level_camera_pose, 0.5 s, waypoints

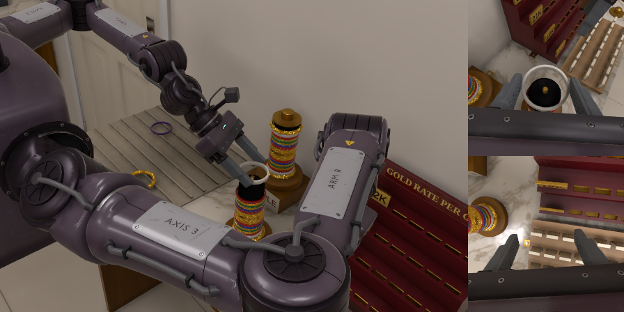R 204 629 586, 2 96 28, 78 16 -60, 78. L 65 594 732, 71 64 -28, -36 0 -93, 66. Base. Camera 797, 3 61 79, 100 -5 0
R551657397502596528578516440078 L516648433571564472464500407066 B500500500

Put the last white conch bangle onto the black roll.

L516659433571565472463500407084
